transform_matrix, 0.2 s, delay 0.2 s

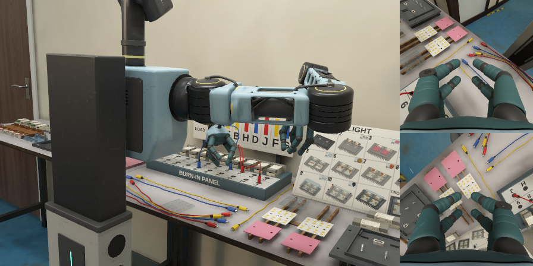R 361 -350 235, -17 12 -98, 58 82 0, 16, tips 19 -16 131, 19 16 131, -19 16 131, -19 -16 131. L 375 -104 149, -53 -58 -62, -73 68 -2, 20, tips 19 18 131, 19 -18 131, -19 -18 131, -19 18 131. Base. Camera -658 -723 504, 80 56 -22, 58 -82 3
right matrix: -0.799 0.576 -0.173 0.361 0.563 0.818 0.120 -0.350 0.210 -0.001 -0.978 0.235; gripper: 0.016; thumb: 0.019 -0.016 0.131; index: 0.019 0.016 0.131; middle: -0.019 0.016 0.131; ring: -0.019 -0.016 0.131
left matrix: -0.436 -0.731 -0.526 0.375 -0.445 0.682 -0.580 -0.104 0.782 -0.019 -0.623 0.149; gripper: 0.020; thumb: 0.019 0.018 0.131; index: 0.019 -0.018 0.131; middle: -0.019 -0.018 0.131; ring: -0.019 0.018 0.131
base: 0.000 0.000 0.000

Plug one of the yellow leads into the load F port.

right matrix: -0.799 0.576 -0.173 0.361 0.563 0.818 0.119 -0.350 0.210 -0.002 -0.978 0.234; gripper: 0.015; index: 0.019 0.016 0.132
left matrix: -0.118 -0.938 -0.327 0.354 -0.275 0.348 -0.896 -0.157 0.954 -0.016 -0.299 0.089
